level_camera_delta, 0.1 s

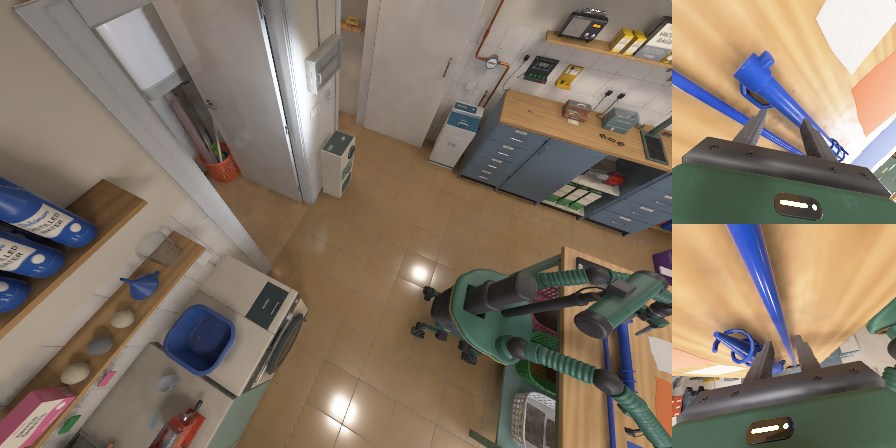R 1469 1422 -187, 33 65 68, -90 1 43, 36. L 1677 1381 100, -1 92 -40, 11 -39 -91, 59. Base. Camera 2335, 1 88 48, 100 -1 0

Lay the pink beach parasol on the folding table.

R497476494490491498533 L492500502503515489500 B500500500
